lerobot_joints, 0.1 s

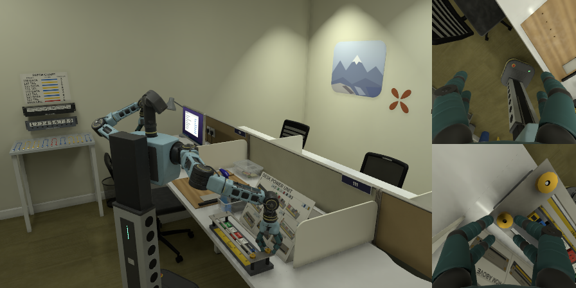R joints 90 136 -109 77 94 -72 -165, 16 -709 839, -1 0 -100, -28 96 0, 31, tips 19 -24 131, 19 24 131, -19 23 131, -19 -23 131. L joints 151 83 -114 126 -62 115 -22, 309 321 1127, 0 1 -100, 34 -94 -1, 112, tips 19 66 131, 19 -66 131, -19 -66 131, -19 66 131. Torso joints 673. Base. Camera -1107 -1225 1672, 79 55 -28, 57 -82 -2
{"right_j1.pos": 89.6, "right_j2.pos": 135.7, "right_j3.pos": -108.5, "right_j4.pos": 77.4, "right_j5.pos": 94.2, "right_j6.pos": -72.0, "right_j7.pos": -165.0, "right_grip.pos": 28, "right_thumb_x.pos": 18.9, "right_thumb_y.pos": -23.9, "right_thumb_z.pos": 131.1, "right_index_x.pos": 18.6, "right_index_y.pos": 23.6, "right_index_z.pos": 131.1, "right_middle_x.pos": -18.6, "right_middle_y.pos": 23.3, "right_middle_z.pos": 130.7, "right_ring_x.pos": -18.6, "right_ring_y.pos": -23.3, "right_ring_z.pos": 131.0, "left_j1.pos": 151.3, "left_j2.pos": 83.0, "left_j3.pos": -114.2, "left_j4.pos": 126.1, "left_j5.pos": -61.6, "left_j6.pos": 115.0, "left_j7.pos": -22.2, "left_grip.pos": 100, "left_thumb_x.pos": 18.6, "left_thumb_y.pos": 66.1, "left_thumb_z.pos": 131.0, "left_index_x.pos": 18.6, "left_index_y.pos": -66.1, "left_index_z.pos": 131.0, "left_middle_x.pos": -18.6, "left_middle_y.pos": -66.1, "left_middle_z.pos": 131.0, "left_ring_x.pos": -18.6, "left_ring_y.pos": 66.1, "left_ring_z.pos": 131.0, "t1.pos": 672.8, "forward.pos": 0.0, "left.pos": 0.0, "turn_left.pos": 0.0}

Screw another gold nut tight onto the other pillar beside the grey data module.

{"right_j1.pos": 89.6, "right_j2.pos": 135.7, "right_j3.pos": -108.6, "right_j4.pos": 77.5, "right_j5.pos": 94.2, "right_j6.pos": -71.9, "right_j7.pos": -164.4, "right_grip.pos": 22, "right_thumb_x.pos": 18.9, "right_thumb_y.pos": -18.9, "right_thumb_z.pos": 131.1, "right_index_x.pos": 18.6, "right_index_y.pos": 18.6, "right_index_z.pos": 131.2, "right_middle_x.pos": -18.6, "right_middle_y.pos": 19.3, "right_middle_z.pos": 130.7, "right_ring_x.pos": -18.6, "right_ring_y.pos": -18.3, "right_ring_z.pos": 131.0, "left_j1.pos": 151.3, "left_j2.pos": 83.0, "left_j3.pos": -114.2, "left_j4.pos": 126.1, "left_j5.pos": -61.5, "left_j6.pos": 115.0, "left_j7.pos": -22.2, "left_grip.pos": 100, "left_thumb_x.pos": 18.6, "left_thumb_y.pos": 66.1, "left_thumb_z.pos": 131.0, "left_index_x.pos": 18.6, "left_index_y.pos": -66.1, "left_index_z.pos": 131.0, "left_middle_x.pos": -18.6, "left_middle_y.pos": -66.1, "left_middle_z.pos": 131.0, "left_ring_x.pos": -18.6, "left_ring_y.pos": 66.1, "left_ring_z.pos": 131.0, "t1.pos": 672.8, "forward.pos": 0.1, "left.pos": 0.1, "turn_left.pos": 0.0}
